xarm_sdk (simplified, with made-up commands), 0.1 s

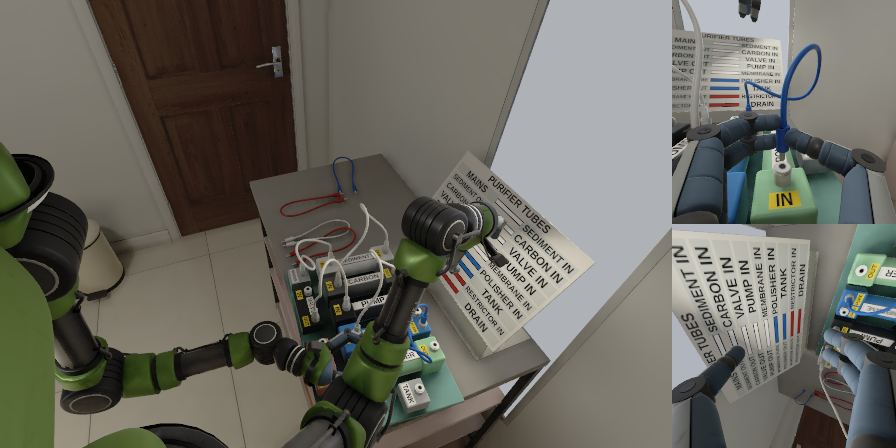R 707 -119 1186, 47 3 -88, -86 26 -44, 87, tips 0 -53 146, 12 51 146, -12 51 147. L 478 -76 983, 83 -55 11, -54 -84 -6, 4, tips 0 9 125, 12 -11 132, -12 -12 132. Base. Camera 152 -313 1757, 49 53 -70, 74 -67 1
right.set_servo_cartesian([706.5, -119.4, 1186.0, -153.4, 8.5, -102.3])
right.set_gripper_position(587)
right.move_thumb(0.0, -52.8, 145.8)
right.move_index(11.5, 51.4, 146.4)
right.move_middle(-11.5, 51.3, 146.5)
left.set_servo_cartesian([477.7, -75.6, 983.3, -30.3, -82.8, 177.3])
left.set_gripper_position(27)
left.move_thumb(0.0, 9.2, 124.9)
left.move_index(11.5, -11.3, 131.6)
left.move_middle(-11.5, -12.4, 132.0)
base.move(0.0, 0.0, 0.0)

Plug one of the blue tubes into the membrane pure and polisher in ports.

right.set_servo_cartesian([706.6, -119.4, 1185.8, -153.4, 8.5, -102.3])
right.set_gripper_position(581)
right.move_thumb(0.0, -53.0, 145.7)
right.move_index(11.5, 51.2, 146.8)
right.move_middle(-11.5, 51.2, 146.6)
left.set_servo_cartesian([477.7, -76.6, 978.1, -30.9, -83.1, 177.8])
left.set_gripper_position(0)
left.move_thumb(0.0, -3.3, 118.0)
left.move_index(11.5, 3.8, 122.2)
left.move_middle(-11.5, 3.6, 121.7)
base.move(0.1, 0.0, 0.0)
